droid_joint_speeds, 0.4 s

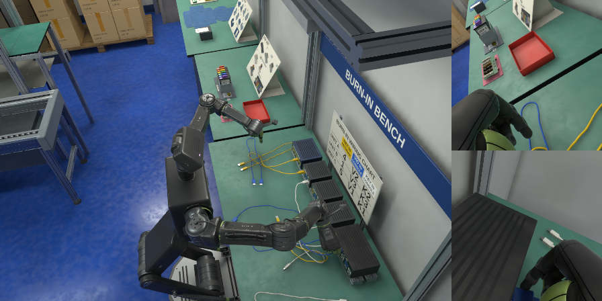R joints 100 25 -125 75 -108 86 -29, 601 -280 80, 27 -4 -96, -4 -100 3, 4, tips 8 35 122, 15 62 125, 7 45 63, -10 43 56, -22 42 51. L joints 113 66 -115 118 -114 106 -40, 428 401 172, 17 1 -99, 0 -100 -1, 11, tips 15 -28 125, 15 -66 125, 6 -43 74, -10 -40 66, -21 -39 60. Torso joints 387. Base. Camera 103 -976 1498, 7 71 -70, 98 -17 -8

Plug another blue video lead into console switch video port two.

[-0.02, -0.04, 0.01, -0.06, 0.01, 0.03, 0.07, 1.00, 0.002, 0.003, 0.000, 0.000, -0.002, -0.002, 0.000, 0.000, 0.000, 0.000, 0.000, 0.000, 0.000, 0.000, 0.000, 0.00, 0.00, 0.00, 0.00, 0.00, 0.00, 0.00, 0.88, 0.000, 0.000, 0.000, 0.000, 0.000, 0.000, 0.000, 0.000, 0.000, 0.000, 0.000, 0.000, 0.000, 0.000, 0.000, 0.000, 0.000, 0.000, 0.000]
